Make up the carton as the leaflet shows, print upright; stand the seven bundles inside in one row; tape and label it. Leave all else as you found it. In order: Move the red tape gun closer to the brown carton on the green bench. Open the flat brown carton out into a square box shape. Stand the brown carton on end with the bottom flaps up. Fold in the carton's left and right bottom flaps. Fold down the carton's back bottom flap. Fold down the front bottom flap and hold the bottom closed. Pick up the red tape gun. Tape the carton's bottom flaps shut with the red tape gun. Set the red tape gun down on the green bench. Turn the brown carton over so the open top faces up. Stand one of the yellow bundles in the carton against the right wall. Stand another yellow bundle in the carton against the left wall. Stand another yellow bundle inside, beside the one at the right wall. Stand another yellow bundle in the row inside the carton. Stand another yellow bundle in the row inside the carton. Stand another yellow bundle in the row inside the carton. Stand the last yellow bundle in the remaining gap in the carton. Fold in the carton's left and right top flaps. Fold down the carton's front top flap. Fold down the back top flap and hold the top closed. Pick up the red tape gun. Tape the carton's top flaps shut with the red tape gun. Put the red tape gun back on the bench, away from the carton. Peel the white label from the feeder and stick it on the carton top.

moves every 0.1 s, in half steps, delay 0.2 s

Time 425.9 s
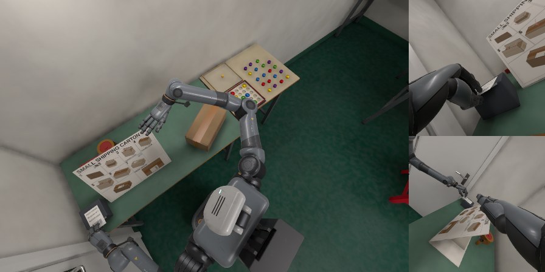C567 R438718358480596479433471431028t558603574i533643596m506652602r478644597e545701370 L356771236441567545553574459006t516465624i524443624m506442625r487460567e474763163

Lt501493498i500502499m500503499r500500499
Lt501488497i500503499m500505498r500500497
Lt501491497i500502499m500504498
Lt501493498r500500497
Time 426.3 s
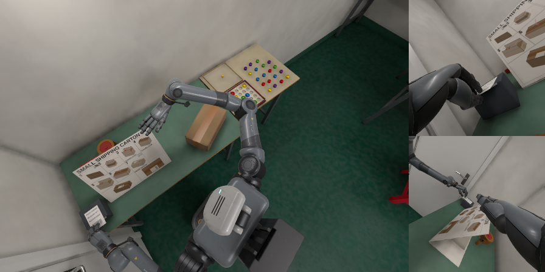C567 R438718358480596479433471431028t558603574i533643596m506652602r478644597e545701370 L356771236441567545553574460004t516464624i524444624m506442625r487460566e474763163

Li500503499m500505498r500500497
Lt501493498m500506498r500500497
Lt501492498i500504499r500500497
L502500499t501491497m500506497r500500497
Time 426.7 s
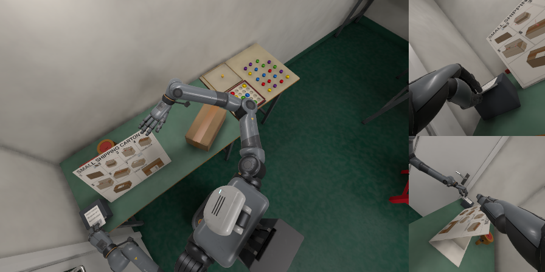C567 R438718358480596479433471431028t558603574i533643596m506652602r478644597e545701370 L356771236440567545553575460002t516462623i524444624m506442625r487460562e474763163

L513488491i500504498
L524472482m500507497r500499498
L532456476t501494498i500505498
L531448478
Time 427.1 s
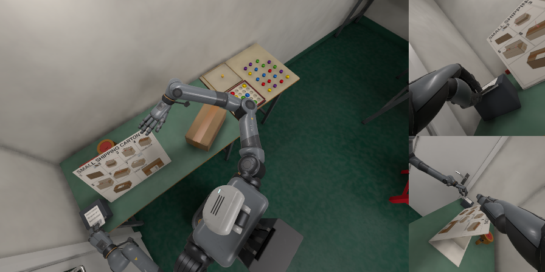C567 R438719359480596479433471432028t558603574i533643596m506652602r478644597e545701370 L357769235441567545553574459000t516459622i524445624m506444624r487460559e475762162

L523448483m500503499r500499499
L516450487
L517448489
L518446488
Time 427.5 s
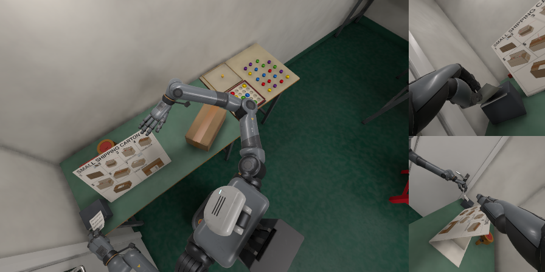C567 R438718358480596479433471431028t558603574i533643596m506652602r478644597e545701370 L363758230441567545553574460000t517458622i524445624m506446624r487458558e480758157

L515444490
L511448494
L505468497
hold
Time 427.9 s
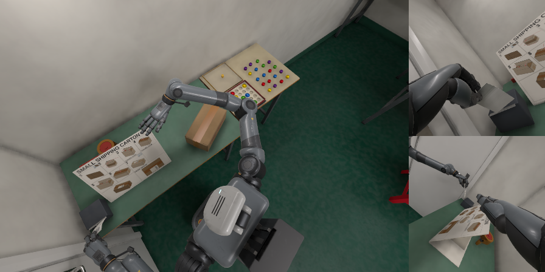C567 R438718358480596479433471431028t558603574i533643596m506652602r478644597e545701370 L366747228441567544553574460000t517458622i524445624m506445624r487458557e481754153

hold
L500500500
hold
hold
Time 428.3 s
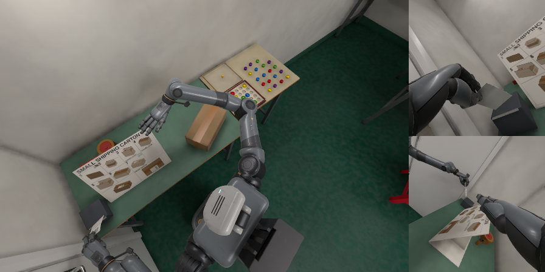C567 R438719358480596479433471431028t558603574i533643596m506652602r478644597e545701370 L367744228441567545553574459000t517458622i524445624m506445624r487458557e481753151

hold
L498498501
hold
hold
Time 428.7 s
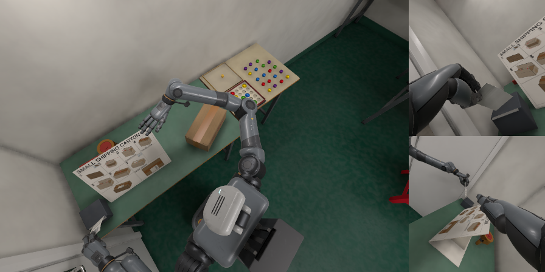C567 R438719358480596479433471431028t558603574i533643596m506652602r478644597e545701370 L366744228441567545553574460000t517458622i524445624m506445624r487458557e481753151

hold
E492501
E468502
E438504
E415505
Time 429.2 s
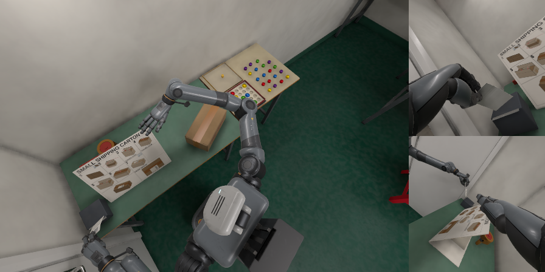C567 R438719358480596479433471431028t558603574i533643596m506652602r478644597e545701370 L366744228441567545553574460000t517458622i524445624m506445624r487458557e480753152

E412505
E431504
hold
hold
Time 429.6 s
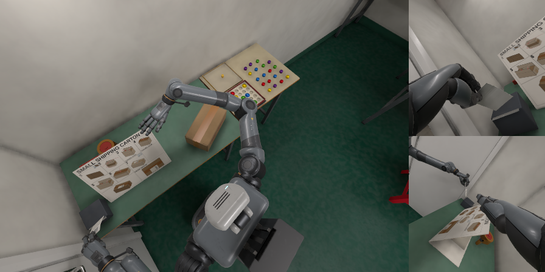C567 R438719358480596479433471431028t558603574i533643596m506652602r478644597e545701370 L366744228441567545553574460000t517458622i524445624m506445624r487458557e480753152

hold
hold
hold
hold
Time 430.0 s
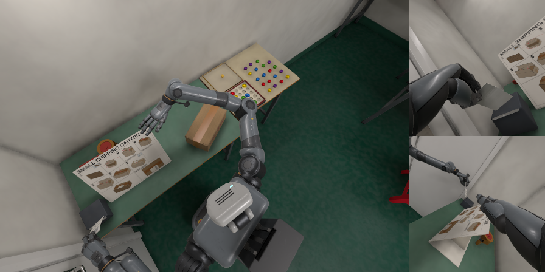C567 R438719358480596479433471431028t558603574i533643596m506652602r478644597e545701370 L366744228441567545553574460000t517458622i524445624m506445624r487458557e480753152

hold
R530516524500502500500 L509482539500508503500
R559532548499504502500 L516466576500518503500i500505499m500502499r500499499
R572540557499506502500 L519456593499522504500
R572540557499506502500 L521458594499522504500
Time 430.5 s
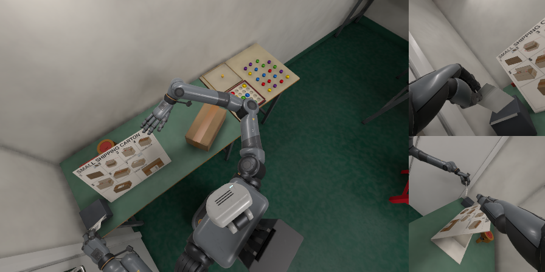C567 R442721362480596479433471432028t558603574i533643596m506652602r478644597e547702370 L367741233442566547551575458000t517458622i524445624m506446624r487458557e479753152

R570538553498506499500e559492491 L522460590502522504500e440500518
R569538552498504499500e553490489 L525460585502524504500e440498518
R567538554500504500500e547492487 L533462583499524504500e442494519
R571540556500506500500e544494487 L540462585499522504500e442494522
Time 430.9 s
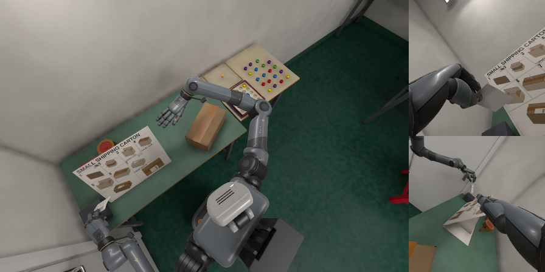C567 R458729374478595479430469435028t558603574i533643596m506652602r478644597e562702368 L372732254449564557541577450000t516459622i524446624m506445624r486457556e465753155

R571538556497506500500e535492489 L543464583500522503500
R569538555497506500500 L550466581500522503500
R567538554500506500500 L555468577502520504500
R570538553500504500500 L559470575502520504500
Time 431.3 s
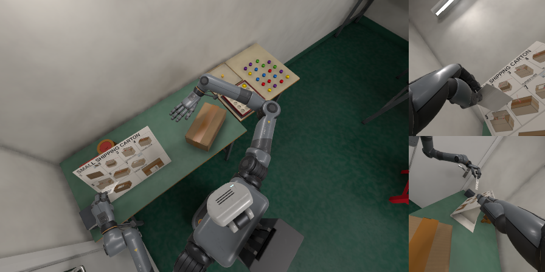C567 R473738386476595479428468439028t558603574i533643596m506652602r478644597e571700365 L381724273457563565529577444000t516459622i524446624m506445624r486457556e453752160

R572538554500504500500 L563474573500522503500i500505498m500503499
R571538556500506500500 L565476574499522504500
R569540555500506500500 L566480572499522504500
R569540555498506499500 L567484571502522504500
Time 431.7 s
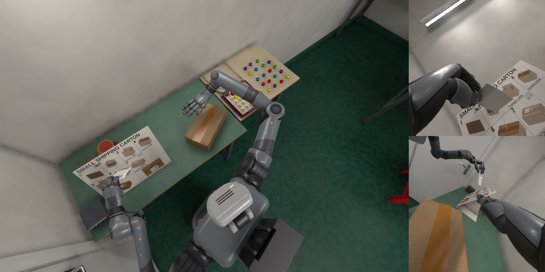C567 R488746398474594480426467441028t558603574i533643596m506652602r478644597e577700363 L395718289466562571518578440000t516459622i524446624m506445624r486457556e443753168

R567538554498504499500 L568490569502522504500
R567538554500504500500e491514506 L570494570500522503500
R569540555500506500500 L573498570500520503500
R569538555500506500500 L574502568500522503500
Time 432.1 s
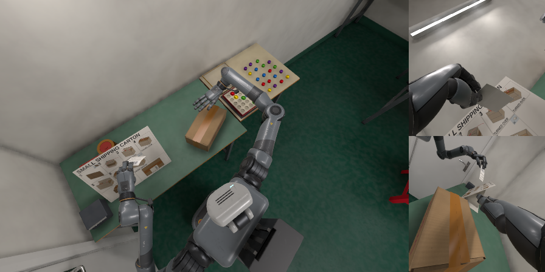C567 R503754410473594480424466445028t558603574i533643596m506652602r478644597e578703363 L410715305476561576505579439000t516459622i524446624m506445624r486457556e434753178

R570540553500506500500 L575506567500522503500
R562534550 L574506566500522503500
R538520530 L572506567502522504500
R510506510 L571508566502520504500
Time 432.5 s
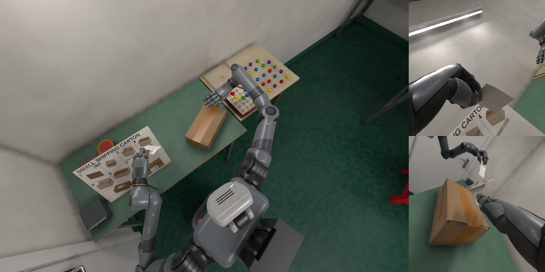C567 R518763422471594481422465448028t558603574i533643596m506652602r478644597e574708364 L427715321487560579494579439000t516459622i524446624m506445624r486457556e430755192

L571510566499520504500
L571512566499522504500
R500498500500502500500 L568516566500518503500
L562520567502512501500
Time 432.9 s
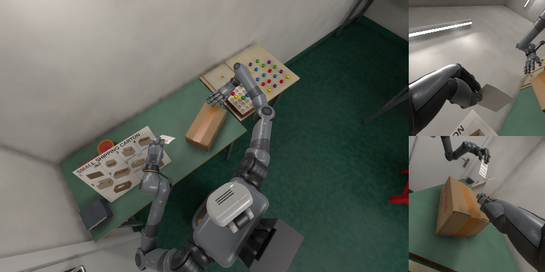C567 R521765424471594481422465448028t558603574i533643596m506652602r478644597e569711366 L441717334496560580483578440000t516459622i524446624m506445624r486457556e428755207

R500500500 L559520565502510501500
L557522561500508500500
L553524560500506500500
L551526562502506501500
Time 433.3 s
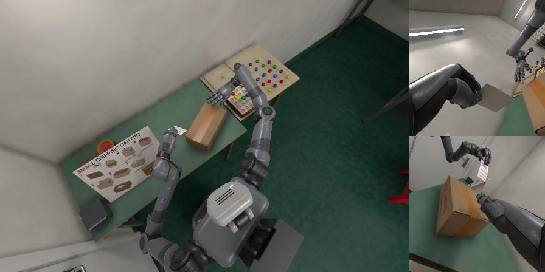C567 R521765424471594481421465449028t558603574i533643596m506652602r478644597e570711366 L457722350504560580475578443000t516459622i524446624m506445624r486457556e430756221

L553528563502506501500
L553528563500504500500
L553528563500506500500
L551528562500506503500
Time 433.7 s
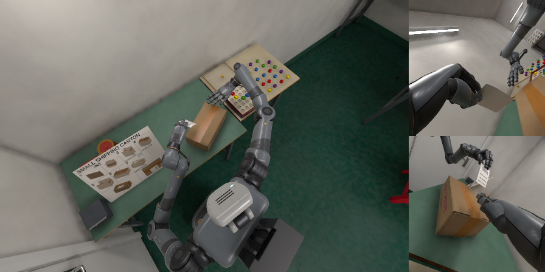C567 R521765424471594481421465449028t558603574i533643596m506652602r478644597e570711366 L468727362507559580472578444000t516459622i524446624m506445624r486457556e437758234

L550528561502506501500
L551528562500506500500
L551526562500504500500e532480551
L548524557502504501500e520472547
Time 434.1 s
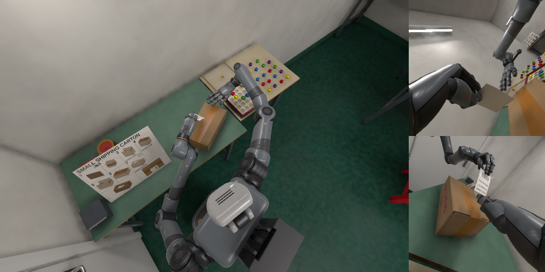C567 R521765424471594481421465449028t558603574i533643596m506652602r478644597e570711366 L481734378511560580469578446000t516459622i524446624m506445624r486457556e445757246

L529516536
hold
hold
L497498498500500500500
